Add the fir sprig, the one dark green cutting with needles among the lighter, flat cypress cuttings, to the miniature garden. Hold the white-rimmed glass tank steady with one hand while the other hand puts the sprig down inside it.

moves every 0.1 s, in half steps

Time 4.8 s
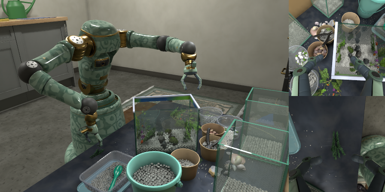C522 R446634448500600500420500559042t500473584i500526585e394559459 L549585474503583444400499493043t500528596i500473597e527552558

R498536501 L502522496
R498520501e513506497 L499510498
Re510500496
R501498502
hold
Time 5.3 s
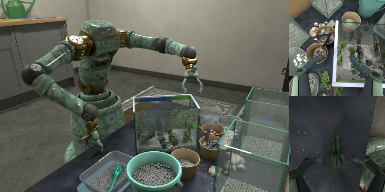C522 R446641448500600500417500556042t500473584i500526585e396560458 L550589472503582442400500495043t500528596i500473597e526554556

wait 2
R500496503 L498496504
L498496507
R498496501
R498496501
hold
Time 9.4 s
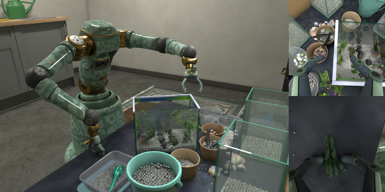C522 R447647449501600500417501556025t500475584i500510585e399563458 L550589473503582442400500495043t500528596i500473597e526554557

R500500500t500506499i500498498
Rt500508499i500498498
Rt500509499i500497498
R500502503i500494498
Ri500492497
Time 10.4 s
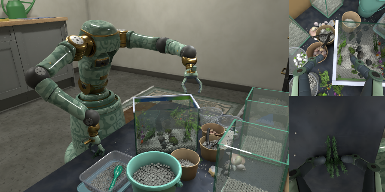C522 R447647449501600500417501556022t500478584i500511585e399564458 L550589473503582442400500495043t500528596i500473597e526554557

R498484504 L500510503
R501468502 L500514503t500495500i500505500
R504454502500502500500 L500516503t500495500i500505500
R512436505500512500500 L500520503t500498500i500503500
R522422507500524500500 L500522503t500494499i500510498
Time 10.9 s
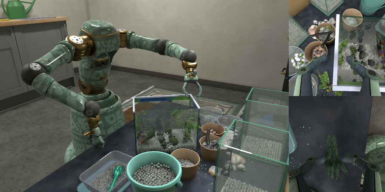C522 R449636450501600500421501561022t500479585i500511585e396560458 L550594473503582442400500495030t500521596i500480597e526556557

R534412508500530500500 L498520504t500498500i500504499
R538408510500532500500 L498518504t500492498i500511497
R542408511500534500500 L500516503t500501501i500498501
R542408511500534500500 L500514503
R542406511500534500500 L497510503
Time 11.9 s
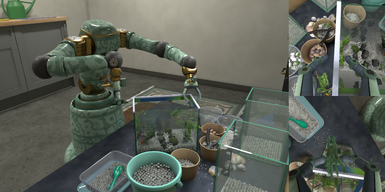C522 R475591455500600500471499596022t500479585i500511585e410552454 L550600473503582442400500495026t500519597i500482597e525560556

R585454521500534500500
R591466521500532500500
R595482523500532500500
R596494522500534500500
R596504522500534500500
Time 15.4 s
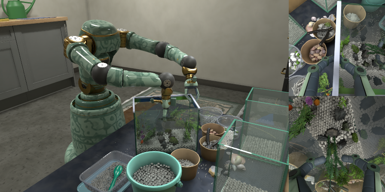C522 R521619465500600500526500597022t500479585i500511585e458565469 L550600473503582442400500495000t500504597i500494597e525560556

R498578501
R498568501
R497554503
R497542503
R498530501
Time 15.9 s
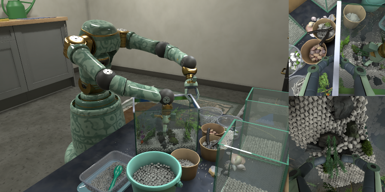C522 R521635465500600500526500597022t500479585i500511585e461573474 L550600473503582442400500495000t500504597i500495597e525560556

R497520503
R497508503
hold
hold
hold
hold
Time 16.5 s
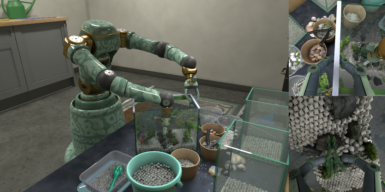C522 R521637465500600500526500597022t500479585i500511585e462574476 L550600473503582442400500495000t500504597i500495597e525560556

hold
hold
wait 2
Ri500492496
Rt500505498i500496497
Rt500502499i500504499
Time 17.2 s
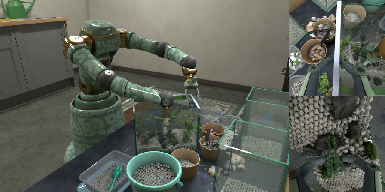C522 R521637465500600500526500597022t500479585i500511585e462574476 L550600473503582442400500495000t500504597i500495597e525560556

Rt500499499i500510499
Ri500510500
Rt500498500i500508500
Ri500504500
Ri500501500
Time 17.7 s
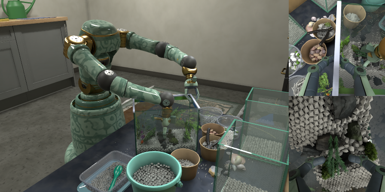C522 R521637465500600500526500597034t500478584i500522585e462574476 L550600473503582442400500495000t500504597i500495597e525560556

hold
hold
R497496503
R497492503
R498484501
R498470501
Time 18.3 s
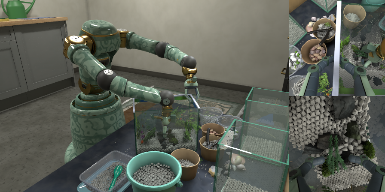C522 R521635465500600500526500597034t500477584i500522585e461573475 L550600473503582442400500495000t500504597i500495597e525560556

R497456503
R497436503
R498418501
R498406501
R497400503
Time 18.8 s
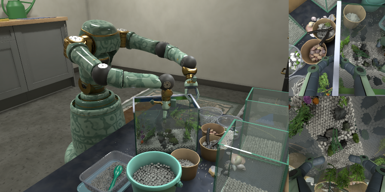C522 R521616465500600500526500597034t500477584i500522585e458566469 L550600473503582442400500495000t500504597i500495597e525560556

R497398503
R498400501
R498406501
R498414501
R497430503e507458499
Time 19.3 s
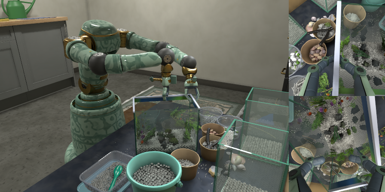C522 R521591465500600500526500597034t500477584i500522585e458554466 L550600473503582442400500495000t500504597i500495597e525560556

R497446503e507470502
R498468501e505484503
R500488503e507496505
hold
hold
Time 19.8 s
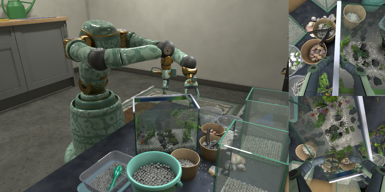C522 R521586465500600500526500597034t500477584i500522585e458549466 L550600473503582442400500495000t500504597i500495597e525560556

hold
hold
hold
R498500501
hold
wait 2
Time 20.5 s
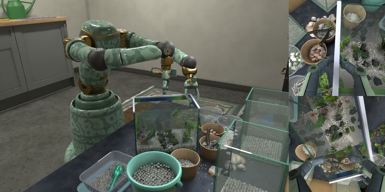C522 R521586465500600500526500597034t500477584i500522585e458550466 L550600473503582442400500495000t500504597i500495597e525560556

hold
R489494502t500495500i500506500 Lt500489494i500515491
R476492500t500489505i500516509 Lt500496499i500506498
R465488499t500485510i500516511 Lt500501500i500499500
R458486497t500487510i500512509 L498494504t500503500i500497500
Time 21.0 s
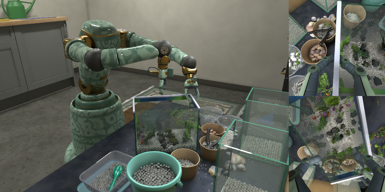C522 R517585464500600500526500597056t500468589i500534592e454549463 L551600473503582442400500495001t500505597i500494597e525560556

R452482497i500506504 L497476503t500505499i500495499
R448480498 L497454505t500517499i500484500
R448480498 L497432518t500527499i500474500
R452484497t500499500 L498422534500498500500t500522499i500478500
R460486497 L495432549t500513499
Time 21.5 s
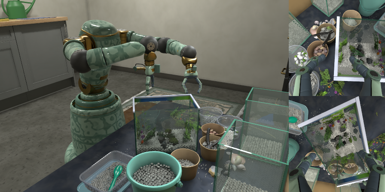C522 R506581463500600500526500597070t500460596i500541596e442549457 L550589475503582442400500495039t500526597i500476597e528554561

R467488499 L495450558t500504500
R474490501 L497464551
R482492500 L498476537
R489494499 L497488521
hold
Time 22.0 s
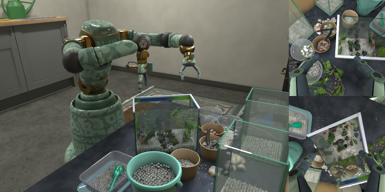C522 R499579463500600500526500597071t500459596i500541596e437548455 L550579487503582442400500494056t500534597i500467597e533550573

L498498501
hold
hold
hold
hold
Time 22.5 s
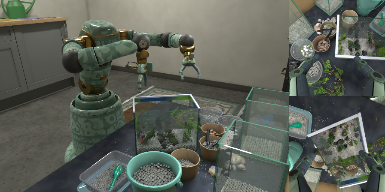C522 R498579463500600500526500597071t500459596i500541596e437548455 L550579486503582442400500494056t500534597i500467596e533550572

hold
hold
hold
hold
hold
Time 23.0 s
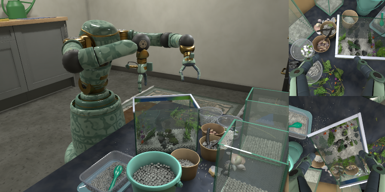C522 R498579463500600500526500597071t500459596i500541596e437548455 L550579486503582442400500494056t500534597i500467596e533550572

hold
hold
hold
hold
hold
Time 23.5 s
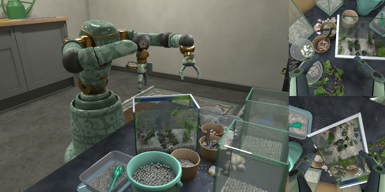C522 R498579463500600500526500597071t500459596i500541596e437548455 L550579486503582442400500494056t500534597i500467596e533550572

hold
hold
hold
hold
hold
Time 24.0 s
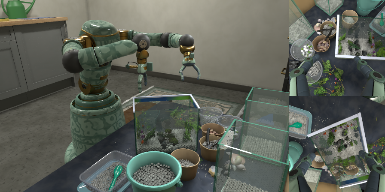C522 R498579463500600500526500597071t500459596i500541596e437548455 L550579486503582442400500494056t500534597i500467596e533550572

hold
hold
hold
hold
hold
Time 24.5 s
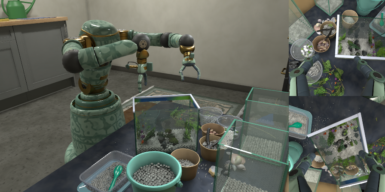C522 R498579463500600500526500597071t500459596i500541596e437548455 L550579486503582442400500494056t500534597i500467596e533550572

hold
hold
hold
hold
hold
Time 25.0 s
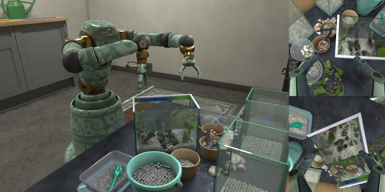C522 R498579463500600500526500597071t500459596i500541596e437548455 L550579486503582442400500494056t500534597i500467596e533550572

done
